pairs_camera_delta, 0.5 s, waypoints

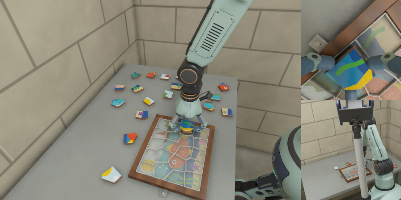R 137 102 723, 6 76 65, -4 65 -76, 49, tips 0 -33 137, 28 16 137, -28 16 137. Base. Camera 580, -5 -77 -64

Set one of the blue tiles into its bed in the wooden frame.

position x=+2 y=+7 z=+6 grip=-15 thumb thumb_x=+0 thumb_y=+6 thumb_z=-2 index index_x=-6 index_y=-3 index_z=-2 middle middle_x=+6 middle_y=-3 middle_z=-2 | base forward=+0 left=+0 turn_left=+0.0
